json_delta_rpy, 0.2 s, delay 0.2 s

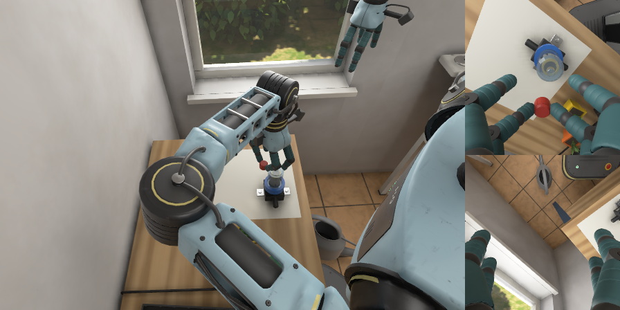R 349 -398 1114, 0 0 -100, 0 100 0, 112, tips 19 -66 131, 19 66 131, -19 66 131, -19 -66 131. L 386 -69 964, 0 0 -100, -96 28 0, 56, tips 19 36 131, 19 -36 131, -19 -16 129, -19 16 129. Base. Camera 164 316 1555, 41 -45 -79, -78 -63 -4

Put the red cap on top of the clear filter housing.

{"left": {"position": {"x": -2.3, "y": -2.7, "z": -8.0}, "grip": 0.51}}
